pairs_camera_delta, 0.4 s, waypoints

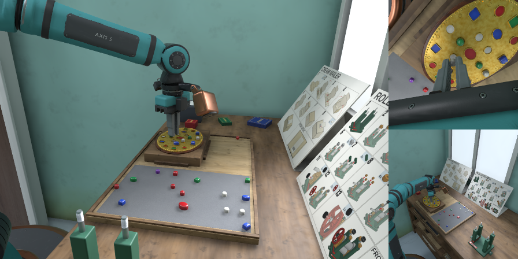R -66 5 849, -1 94 35, 61 -27 75, 10. Camera 389, 1 -94 -35

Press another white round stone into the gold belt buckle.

position x=+0 y=+18 z=+7 grip=-10
